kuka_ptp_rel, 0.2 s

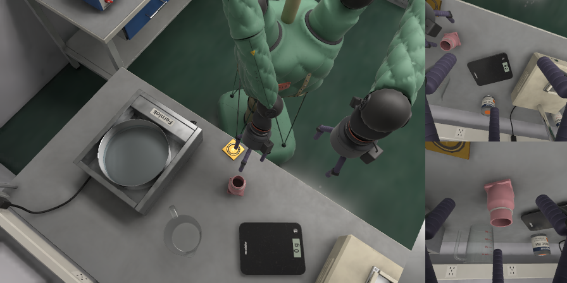R joints 4 -12 72 93 -90 32 81, 454 -255 919, 35 -27 -90, 16 96 -23, 102. L joints -32 42 5 67 -17 78 38, 556 -82 1189, 0 0 -100, 0 100 0, 102. Torso joints 279. Camera 738 -428 1902, -35 7 -93, 18 98 1

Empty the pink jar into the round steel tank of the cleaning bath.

R: PTP_REL {A1 -0.08, A2 0.50, A3 1.02, A4 -1.17, A5 -0.89, A6 0.13, A7 1.18}
